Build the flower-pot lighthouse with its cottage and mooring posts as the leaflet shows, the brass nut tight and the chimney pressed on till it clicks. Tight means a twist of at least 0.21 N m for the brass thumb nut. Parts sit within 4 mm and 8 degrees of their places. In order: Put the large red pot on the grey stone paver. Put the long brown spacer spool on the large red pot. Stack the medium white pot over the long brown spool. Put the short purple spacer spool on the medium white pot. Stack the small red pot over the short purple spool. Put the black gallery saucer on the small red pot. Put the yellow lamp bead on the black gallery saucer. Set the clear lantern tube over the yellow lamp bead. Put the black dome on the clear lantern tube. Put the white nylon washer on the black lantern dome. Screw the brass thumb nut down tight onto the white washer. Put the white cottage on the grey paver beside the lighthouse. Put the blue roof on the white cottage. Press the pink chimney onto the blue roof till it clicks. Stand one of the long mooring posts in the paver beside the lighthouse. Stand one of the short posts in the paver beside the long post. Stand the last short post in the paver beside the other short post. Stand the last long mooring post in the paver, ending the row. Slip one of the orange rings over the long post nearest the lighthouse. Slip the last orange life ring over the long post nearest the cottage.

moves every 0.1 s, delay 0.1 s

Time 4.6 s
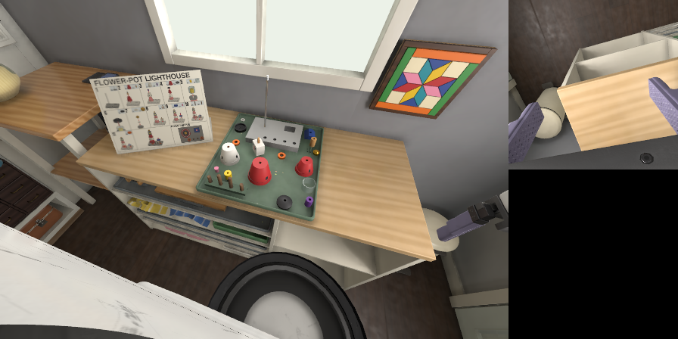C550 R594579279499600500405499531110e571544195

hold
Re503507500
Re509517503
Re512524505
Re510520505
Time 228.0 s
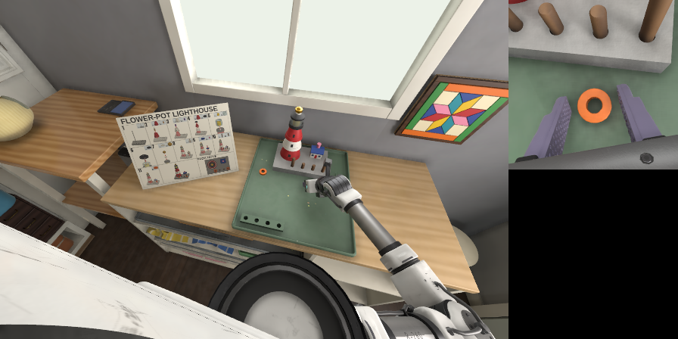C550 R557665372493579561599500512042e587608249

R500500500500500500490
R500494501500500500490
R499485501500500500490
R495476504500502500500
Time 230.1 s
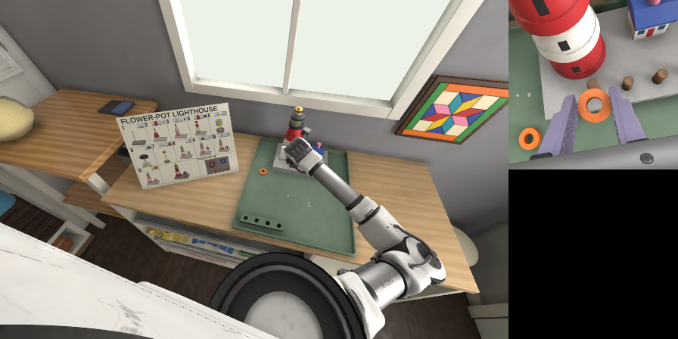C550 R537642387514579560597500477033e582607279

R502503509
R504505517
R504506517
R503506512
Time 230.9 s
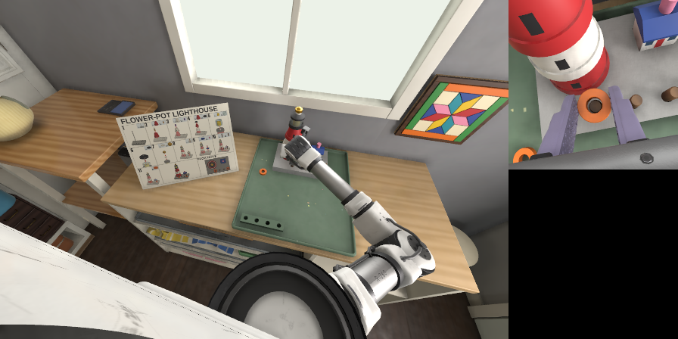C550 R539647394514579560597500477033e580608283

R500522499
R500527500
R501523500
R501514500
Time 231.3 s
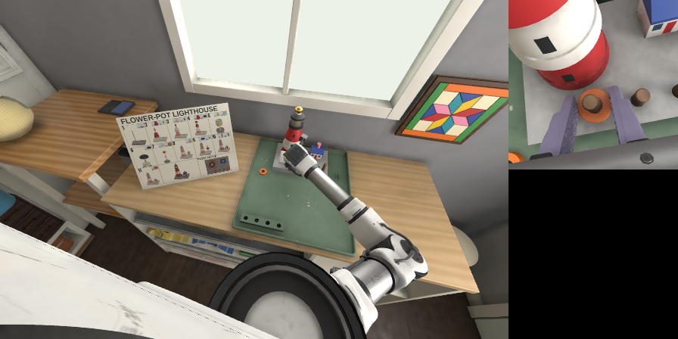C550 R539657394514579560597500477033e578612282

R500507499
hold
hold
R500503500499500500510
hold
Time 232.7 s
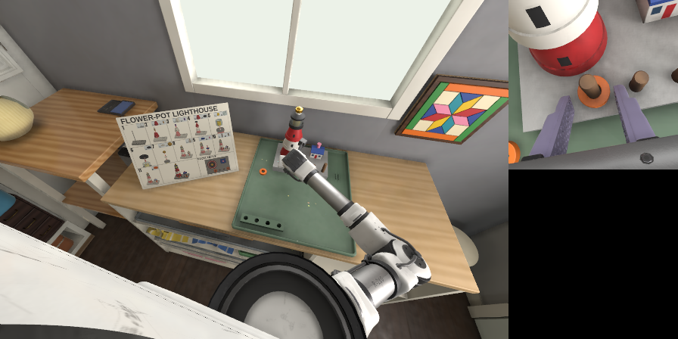C550 R537657389514579560597500477043e579613279

R461495494
R453500503
R452502507
R456502507
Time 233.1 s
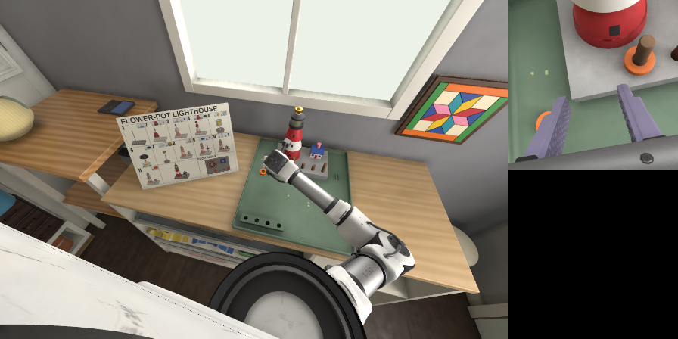C550 R520655387514579560597500477050e575615285

R466501505
R477500503
R489500501
R496500501
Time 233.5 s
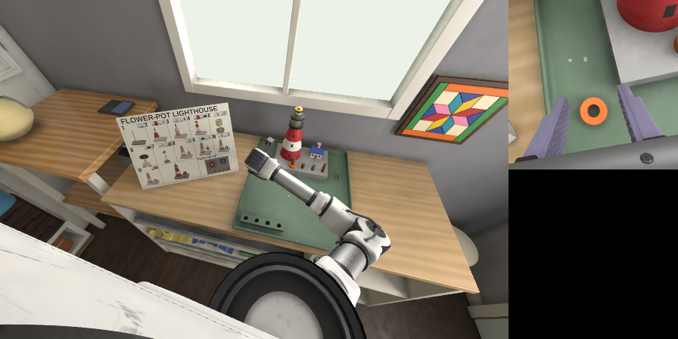C550 R507656389514579560597500477050e568618295

hold
hold
R499508499
R498515499
R499519499
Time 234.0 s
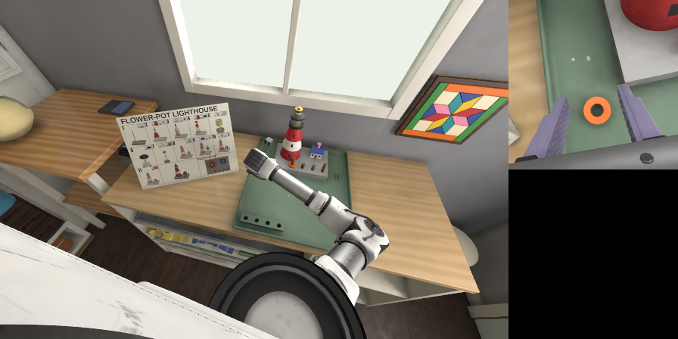C550 R507657389514579560597500477050e567618295

R500518500
R500515500
R499510500
R500505499
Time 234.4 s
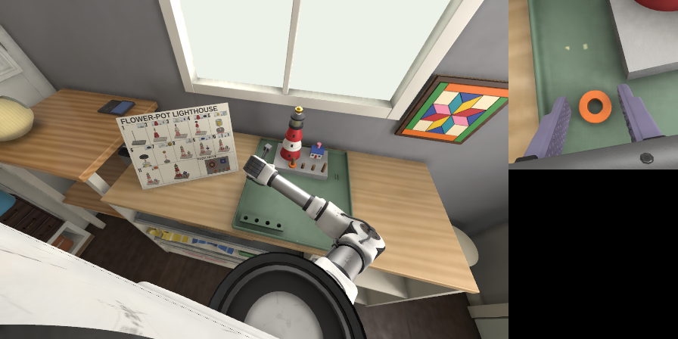C550 R506664389514579560597500477050e566621294

hold
R500500500
R500500500500499500460
R500500500500499500460
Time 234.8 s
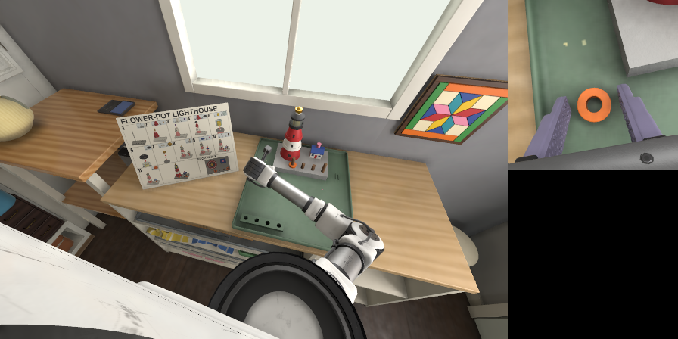C550 R506666388514579560597500477050e566622293

R500500500500500500460
hold
R500500501500500500466
hold
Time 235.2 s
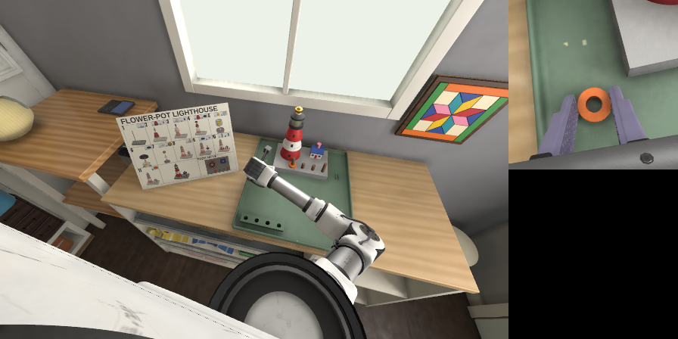C550 R506666388514579560597500477033e566622293

R500498500
R501490500
R503480499
R513472497
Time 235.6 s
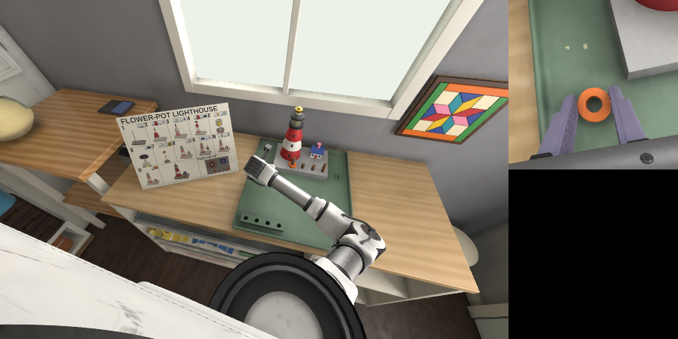C550 R507663389514579560597500477033e566621293

R525469496
R536472494
R543477493
R548481492e524483472
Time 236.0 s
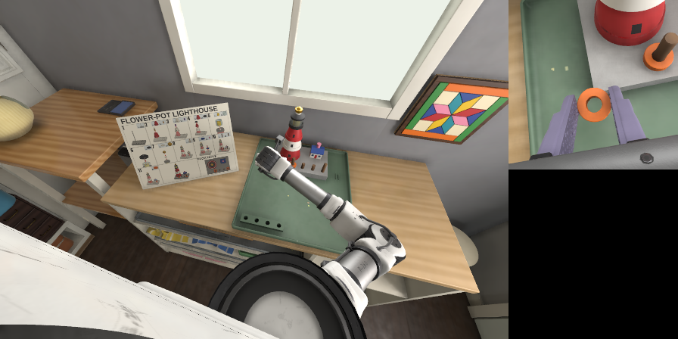C550 R518651387514579560597500478033e573616289

R549484492
R550487491
R551490491
R552493492
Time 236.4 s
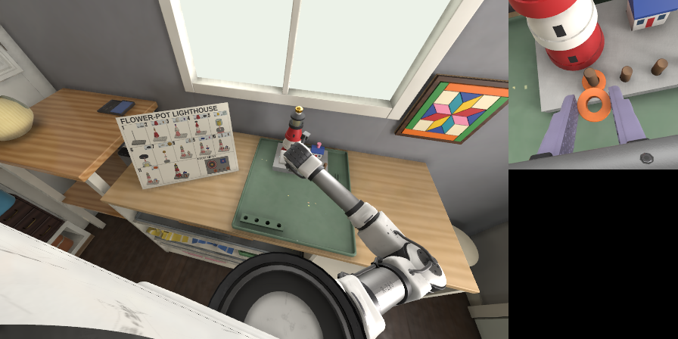C550 R540644383514579560597500478033e582609276

R551496492
R548498492
R545499493
R535499494
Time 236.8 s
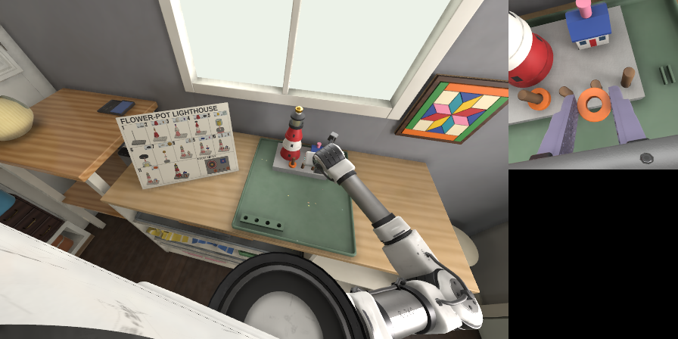C550 R561642380514579560597500477033e587606263

R524500496
R512500498
hold
hold
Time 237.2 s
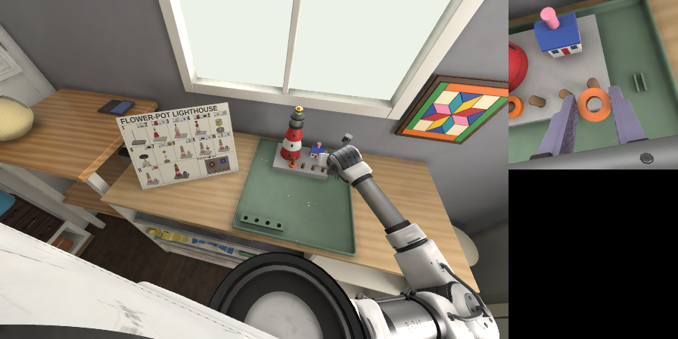C550 R570642379514579560597500477033e588604257

hold
R502502509
R504505518
R504507518
R503507512
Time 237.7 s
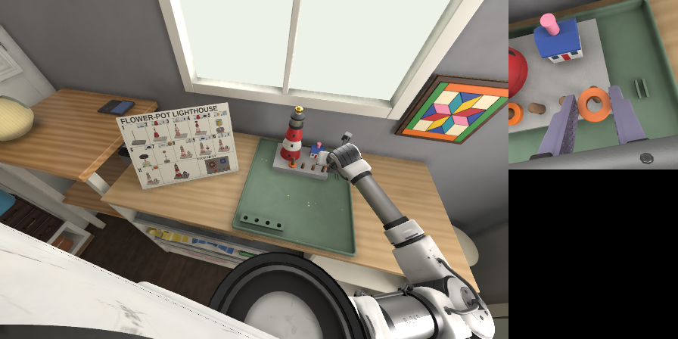C550 R571643383514579560597500477033e588604261

R501506506
R500508502
R500511500
R501515500
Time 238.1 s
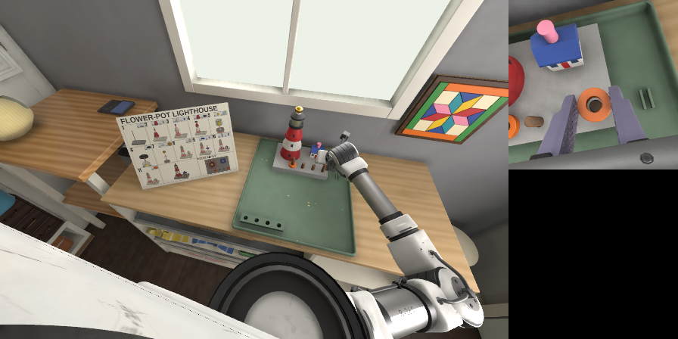C550 R571646386514579560597500477033e587605264

R501522500
R500527500
R500523500
R500515499
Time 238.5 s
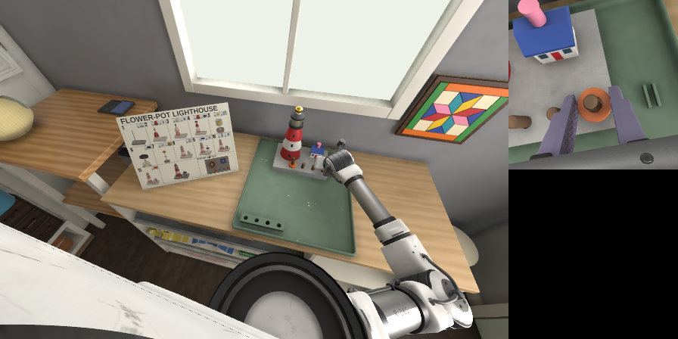C550 R572655386514579560597500477033e585610263

R500507499
hold
R500502500499500500500
hold
R500502500499500500510
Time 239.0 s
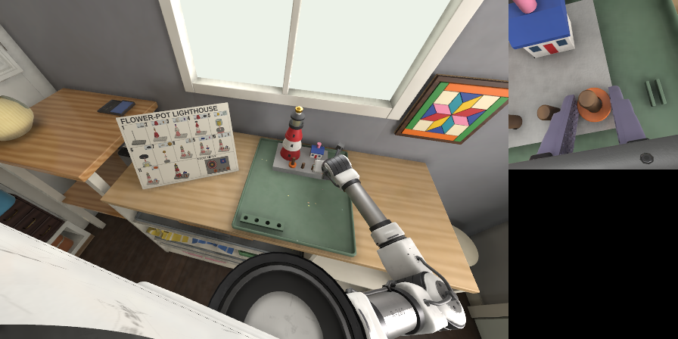C550 R572658386514578561597500477033e584611263

R500502500499500500507
hold
hold
R499502499
R497497491
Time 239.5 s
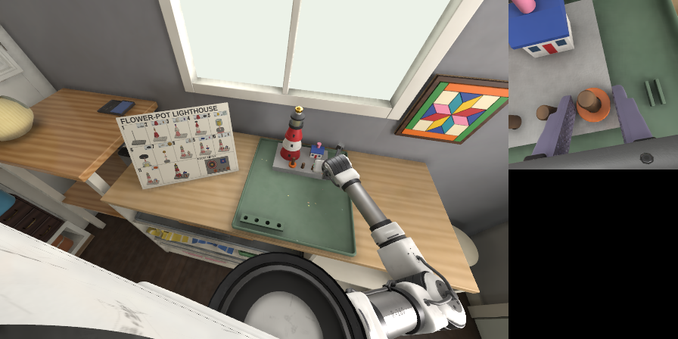C550 R572658386514579560597500477040e584611263

R496492481
R502483472500496500500e508489471
R509478466501492500540e510481461
R518476463501489500500
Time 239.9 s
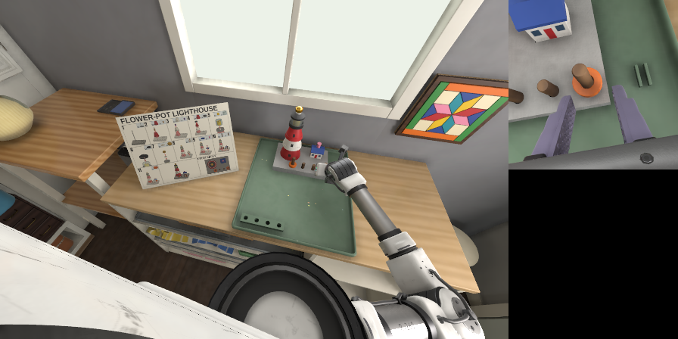C550 R572653377512578561598500481040e586609256

R524475464501487500500
R526475467501485500500
R523477470501484500500
R518482476501487501500
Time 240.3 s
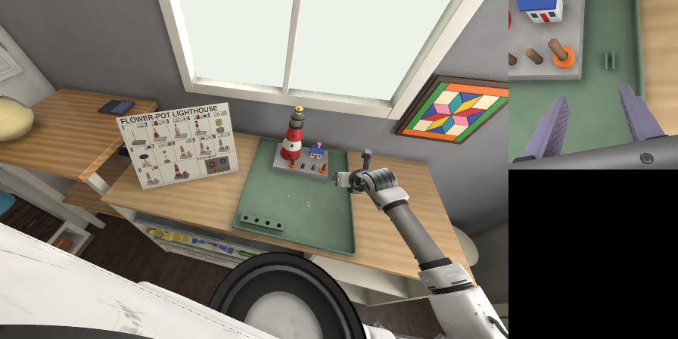C550 R582643362500577564600499500060e589599237

R513488483501491501500
R507494492500495500500
hold
hold
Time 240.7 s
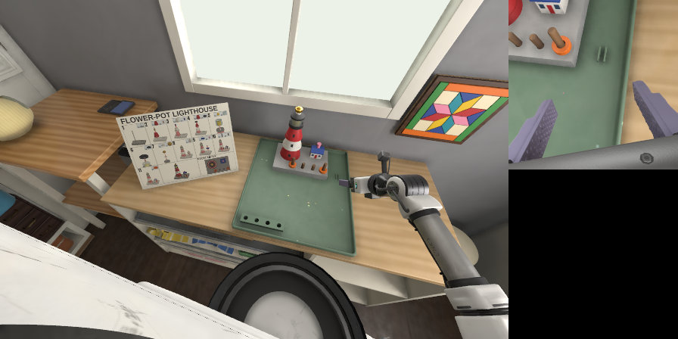C550 R586639356493577564599500512080e589594228

hold
hold
hold
hold
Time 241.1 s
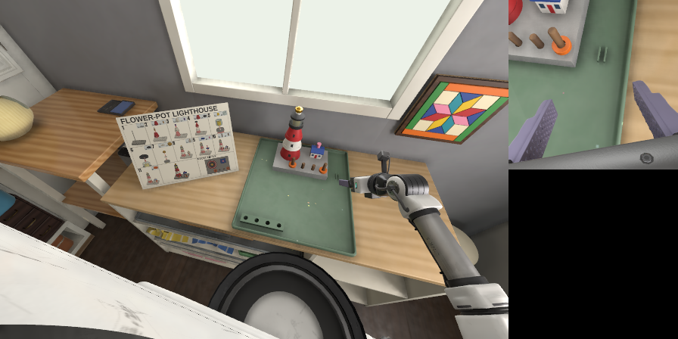C550 R586639356493577564599500512080e589593228

hold
hold
hold
hold
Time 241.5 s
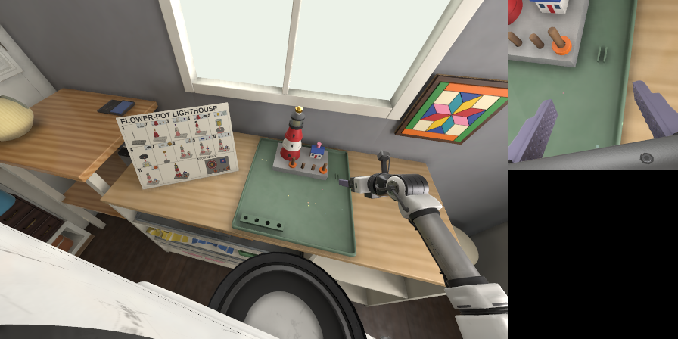C550 R586639356493577564599500512080e589593228

done
